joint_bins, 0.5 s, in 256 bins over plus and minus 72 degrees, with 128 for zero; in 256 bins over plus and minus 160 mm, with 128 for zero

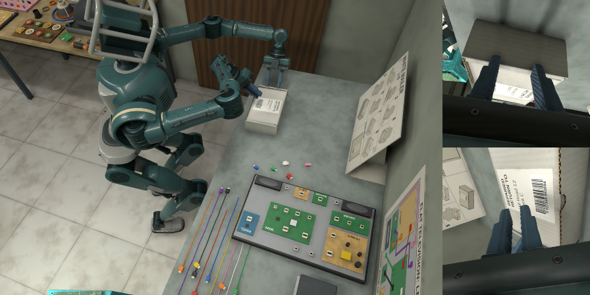R joints 97 -4 -105 94 53 -100 31, 490 43 837, 70 -29 -65, -60 25 -76, 12. L joints 82 24 -83 47 115 -89 -92, 575 131 794, -22 -50 -84, 91 -41 0, 40. Torso joints 245. Base. Camera 305 -946 1876, 0 58 -81, 99 -11 -7

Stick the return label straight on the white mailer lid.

121 138 134 102 139 150 98 0 128 128 128 129 128 128 128 93 126 128 128 128
